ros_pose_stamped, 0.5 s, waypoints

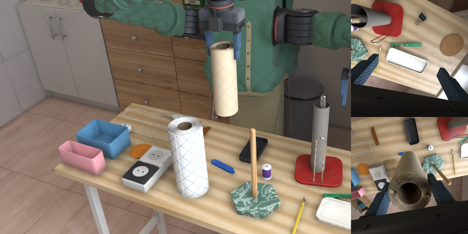R 700 132 399, 0 -1 -100, 15 99 -1, 66. L 709 504 291, 0 0 -100, 0 100 0, 110. Camera 1717 476 888, -75 -38 -53, -38 92 -12
right_pose: {position: {x: 0.6999, y: 0.1315, z: 0.3988}, orientation: {x: -0.077, y: -0.997, z: 0.003, w: 0.001}}
right_gripper: {position: 0.0656}
left_pose: {position: {x: 0.7091, y: 0.5037, z: 0.2913}, orientation: {x: 0.000, y: -1.000, z: 0.001, w: 0.001}}
left_gripper: {position: 0.1100}

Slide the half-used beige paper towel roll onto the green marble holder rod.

right_pose: {position: {x: 0.7975, y: 0.2172, z: 0.4622}, orientation: {x: -0.123, y: -0.992, z: 0.002, w: -0.001}}
right_gripper: {position: 0.0640}
left_pose: {position: {x: 0.7100, y: 0.5036, z: 0.2906}, orientation: {x: 0.000, y: -1.000, z: 0.000, w: 0.001}}
